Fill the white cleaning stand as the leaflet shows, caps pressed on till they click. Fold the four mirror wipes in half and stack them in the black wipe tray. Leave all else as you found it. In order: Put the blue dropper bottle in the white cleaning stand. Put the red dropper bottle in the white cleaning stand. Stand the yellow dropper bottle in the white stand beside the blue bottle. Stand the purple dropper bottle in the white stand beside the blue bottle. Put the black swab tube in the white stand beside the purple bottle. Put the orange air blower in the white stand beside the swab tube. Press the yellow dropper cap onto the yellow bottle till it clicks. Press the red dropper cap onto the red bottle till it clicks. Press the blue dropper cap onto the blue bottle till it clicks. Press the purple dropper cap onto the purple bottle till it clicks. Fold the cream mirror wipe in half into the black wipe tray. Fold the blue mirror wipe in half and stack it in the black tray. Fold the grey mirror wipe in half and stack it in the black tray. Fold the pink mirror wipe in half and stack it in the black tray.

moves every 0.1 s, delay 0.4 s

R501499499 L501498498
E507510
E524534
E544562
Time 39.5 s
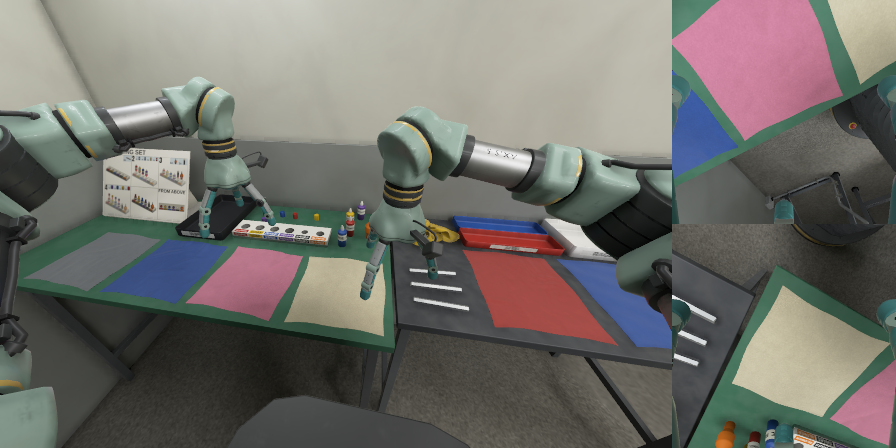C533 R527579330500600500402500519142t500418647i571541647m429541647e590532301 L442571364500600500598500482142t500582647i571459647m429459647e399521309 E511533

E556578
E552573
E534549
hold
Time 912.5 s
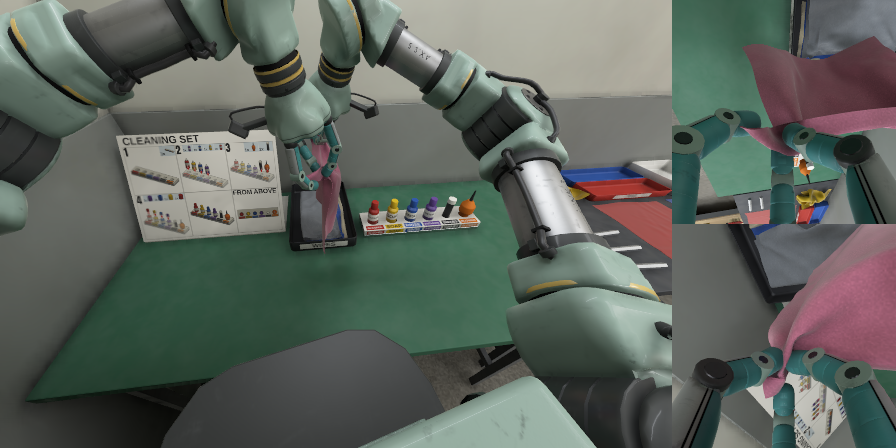C544 R488553384472586542432514428014t500492646i505506646m475514646e564532337 L492553343523595520439498579015t500508647i525486647m492494646e422518296 E483543

R490499521504500502500 L490500521
R491499521503500502500 L491500521
R492499521503500502500 L491500521
R493500520503500501500 L492500521
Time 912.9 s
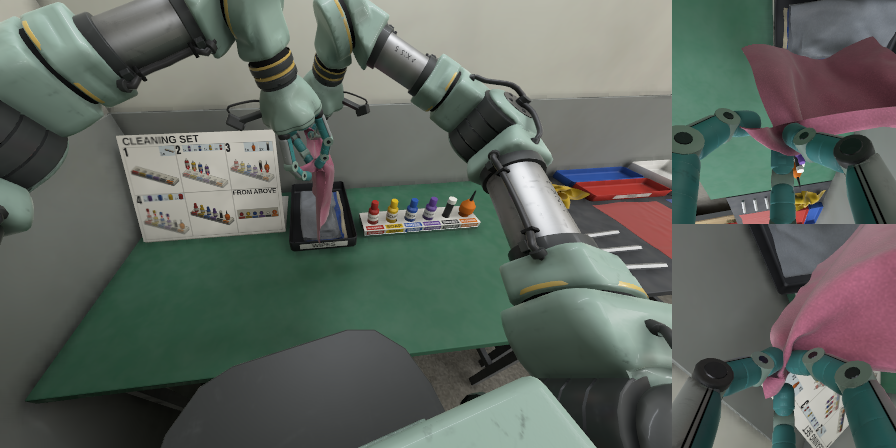C544 R485553392470584545432515428014t500492646i506506646m475514646e560533338 L489553351524595521439498579015t500508647i525486647m492494646e423518296 E483543

R493502521 L493501520
R493504521502500500500 L494503520
R493506520 L494505520
R495506518502501500500 L494506519
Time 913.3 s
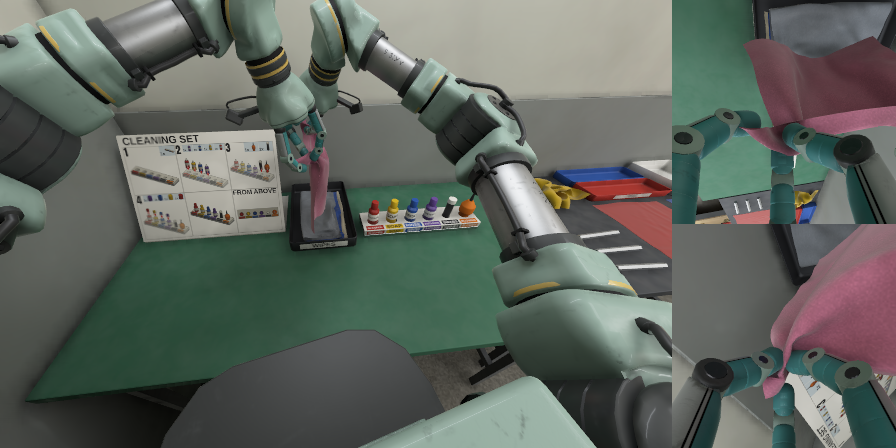C544 R482553400468582548432516429014t500492646i506506646m475514646e555535338 L485554360524595522439497579015t500508647i525486647m492494646e425519298 E483543

R496505515 L495506516
R497503511 L497504511
R497502507 L498502507
L498500503
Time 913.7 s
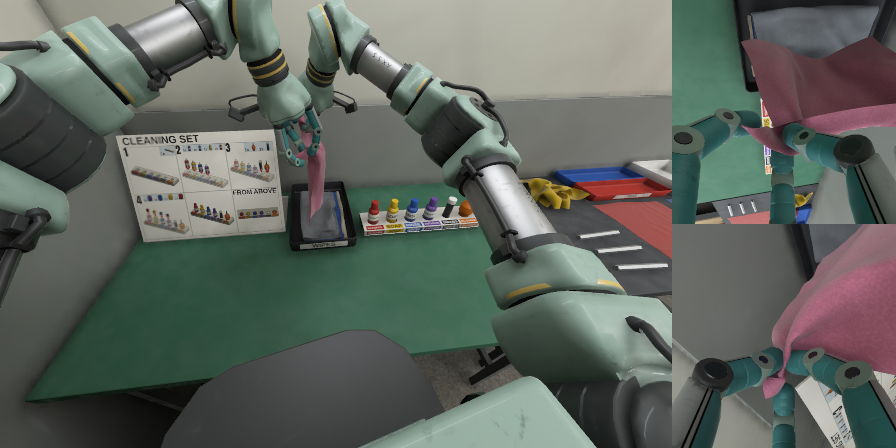C544 R480555408468581549432517429014t500492646i506506646m475514646e549536339 L483556367524595522439497579015t500508647i525486647m492494646e430521299 E483543

R499499500
hold
hold
hold
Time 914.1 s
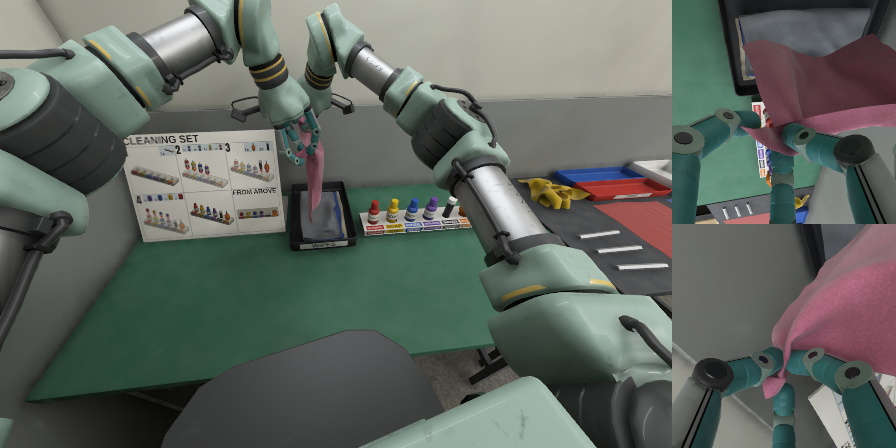C544 R479557412469581550431517429014t500492646i506506646m475514646e546536338 L483557371524595522439497579015t500508647i525486647m492494646e433521300 E483543

hold
hold
R500499498
hold
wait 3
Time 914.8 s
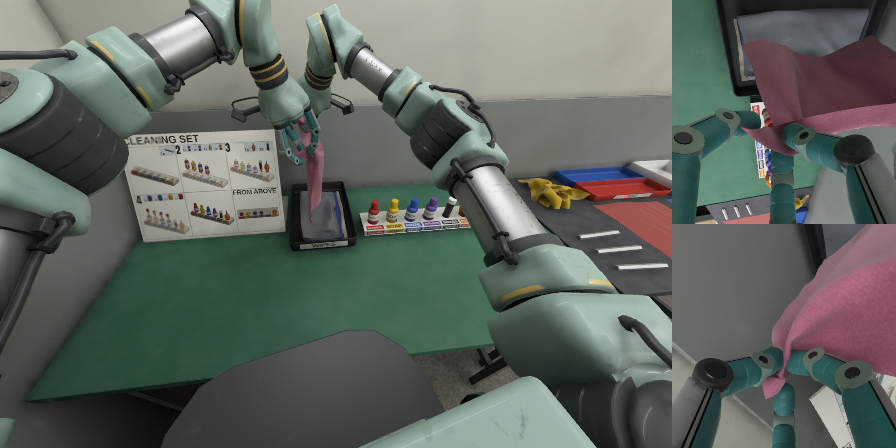C544 R479557412469581550431517429014t500492646i506506646m475514646e546536338 L482557371524595522439497579015t500508647i525486647m492494646e433522300 E483543

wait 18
R498499498500500501500 L498499497
R495499498 L495500497
R492500497499501501500 L492501496
R490501497499502502500 L490502496
R489503496499503502500 L489503496
R489504496499503502500 L488504496
R489505496499502502500 L489505496
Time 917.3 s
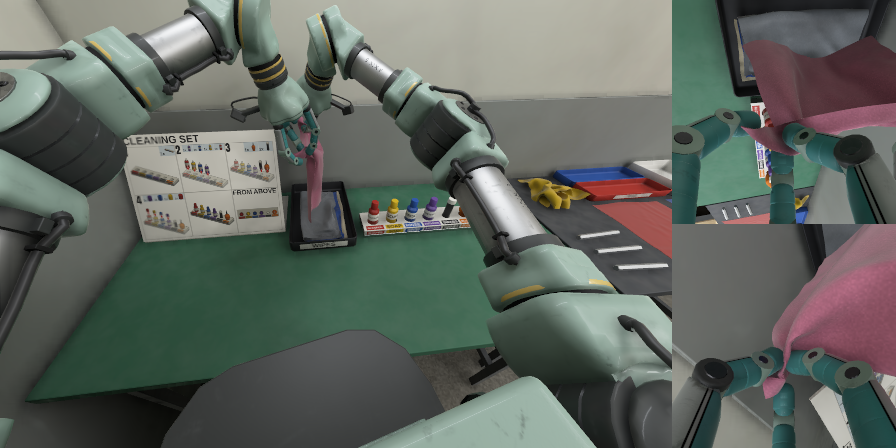C544 R478557412468580550431517429014t500492646i506506646m475514646e545536338 L482557371524595522439497579015t500508647i525486647m492494646e431522300 E483543

R490505497498502503500 L489506497
R491506497498503503500 L491506497500500501500
R492507497 L492507497
R493508497499503502500 L492507496
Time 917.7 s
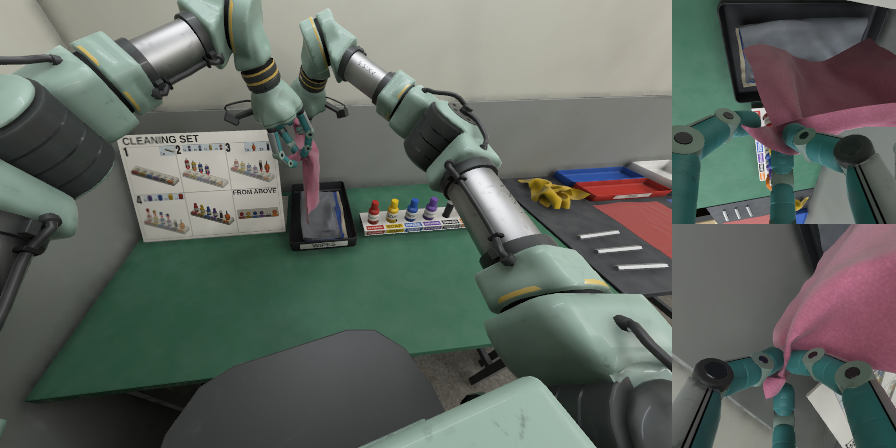C544 R474559411468580550429514431014t500492646i506506646m475514646e543537338 L478559370524594522439497579015t500508647i525486647m492494646e427523299 E483543

R493508497499503502500 L493509496
R494508497499503502500 L494509497
R495507497 L495508497
R497506497500502501500 L496505498
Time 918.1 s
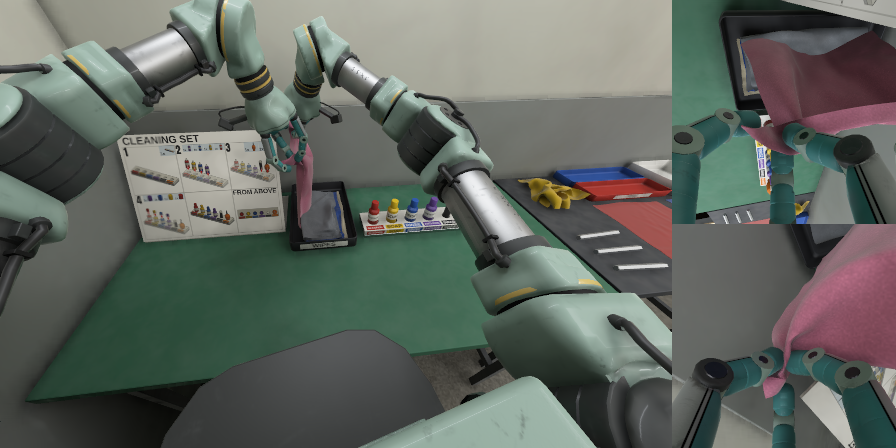C544 R471561411467581549426510433014t500492646i506506646m475514646e541539339 L475562370523595522439496579015t500508647i525486647m492494646e424524299 E483543

R498503497 L498503498
L499501498
hold
hold
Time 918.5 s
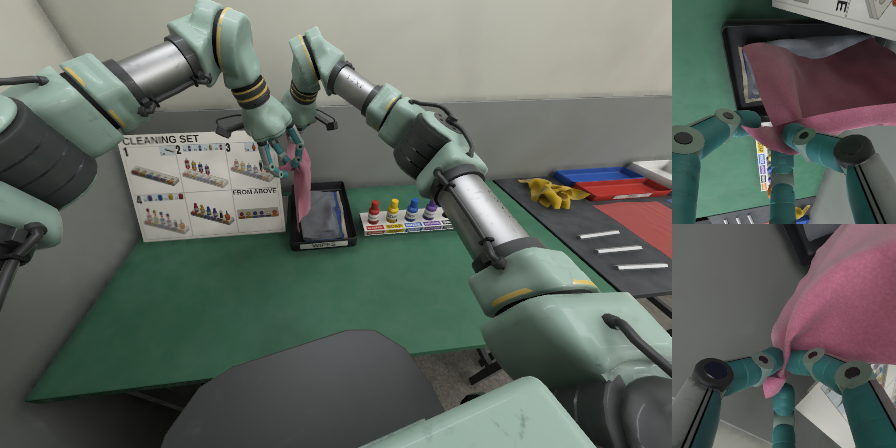C544 R469565410467581549424508436014t500492646i506506646m475514646e540541339 L473565369523595522439496579015t500508647i525486647m492494646e421527299 E483543

hold
R500499499
hold
R500499498 L500499498
